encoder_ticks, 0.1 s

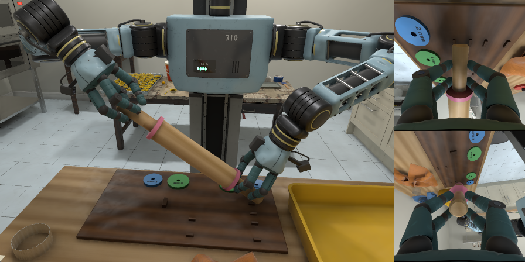R joints 85 68 -70 107 125 -80 -134, 443 -178 256, -2 65 -76, -99 8 9, 19, tips 18 -18 131, 19 18 131, -19 18 131, -19 -18 131. L joints 94 46 -108 108 -75 51 53, 446 68 74, -1 -47 -88, 100 -1 -1, 20, tips 19 19 131, 19 -17 131, -19 -18 131, -19 19 130. Torso joints 634. Base. Camera 943 -13 457, -89 -6 -44, -7 100 1
3019,2826,1252,3260,3469,1140,525,19,18,-18,131,19,18,131,-19,18,131,-19,-18,131,3118,2577,824,3275,1198,2633,2651,20,19,19,131,19,-17,131,-19,-18,131,-19,19,130,634,0,0,2048

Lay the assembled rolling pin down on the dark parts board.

2946,2843,1215,3227,3449,1201,373,19,18,-18,132,19,17,131,-19,18,131,-19,-18,132,3152,2507,800,3217,1165,2709,2692,5,19,-9,118,19,24,102,-19,25,98,-19,-25,98,633,0,0,2048
